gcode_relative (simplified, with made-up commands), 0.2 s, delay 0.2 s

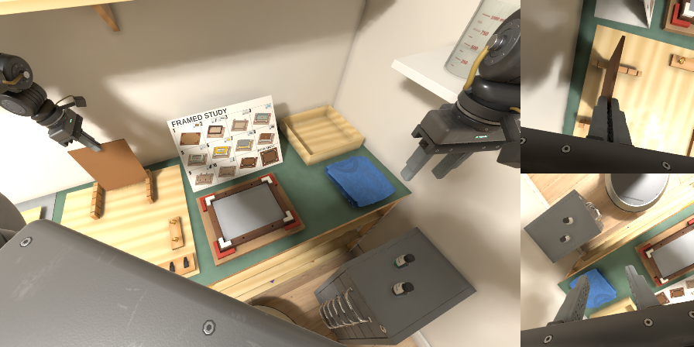R 450 -169 461, 0 0 -100, -42 91 0, 50. L 419 715 253, 20 -23 -95, -76 -65 0, 3. Base. Head 20 52. Camera 121 27 768, 58 21 -79, 34 -94 0

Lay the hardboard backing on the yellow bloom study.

T2 G91 G1 X-9.4 Y-40.7 Z13.6 A-0.4 B0.6 C3.4 S0.0
